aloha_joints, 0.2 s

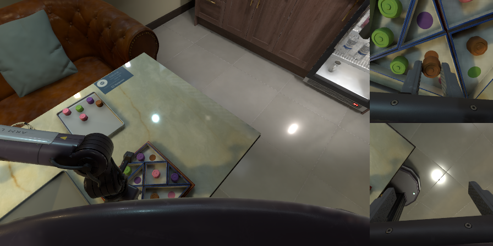R joints -15 146 11 83 -83 54 100, 457 -438 484, 1 0 -100, 0 -100 0, 110. L joints 80 52 -123 137 -64 -33 -35, 224 182 67, 0 0 -100, -41 -91 0, 28. Torso joints 750. Base. Camera 123 -2 695, 52 -1 -86, -2 -100 0
[1.394, 0.900, -2.145, 2.386, -1.122, -0.581, -0.604, 0.25, -0.264, 2.553, 0.184, 1.447, -1.457, 0.951, 1.745, 1.00, 0.750, 0.000, 0.000, 0.000]

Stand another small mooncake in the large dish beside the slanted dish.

[1.359, 0.914, -2.165, 2.361, -1.065, -0.620, -0.674, 0.25, -0.264, 2.553, 0.184, 1.447, -1.457, 0.951, 1.745, 1.00, 0.750, 0.000, 0.000, 0.000]
